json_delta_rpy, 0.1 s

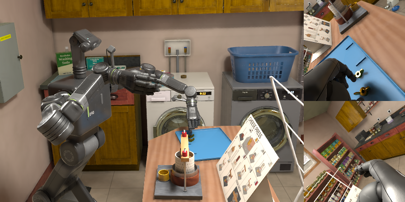R 475 -159 525, 80 57 -16, 59 -81 4, 96, tips 15 -12 123, 21 106 124, 4 106 125, -13 107 122, -28 104 102. L 392 455 50, 0 0 -100, -45 89 0, 23, tips 15 -21 124, 15 -73 125, 7 -44 74, -10 -40 66, -21 -39 60. Base. Camera 1035 -1310 874, -42 85 -32, 90 44 -3

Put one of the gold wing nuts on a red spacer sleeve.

{"left": {"position": {"x": 0.2, "y": 0.6, "z": -5.9}, "grip": 0.19, "index": {"index_x": 0.0, "index_y": 1.7, "index_z": 0.0}}}
